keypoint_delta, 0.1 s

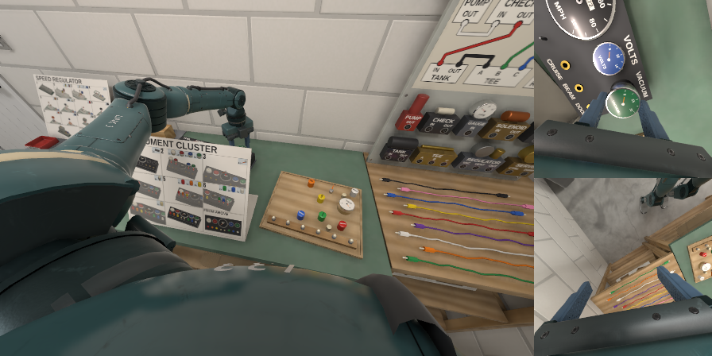R 553 131 -81, 0 100 0, -86 0 52, 110. L -109 473 606, 0 100 0, 81 0 58, 54. Base. Head 31 47. Camera 576, 0 73 68, 100 0 0

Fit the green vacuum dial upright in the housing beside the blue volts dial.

R500500500 L501504500492500494508500505 B500500500 E499500
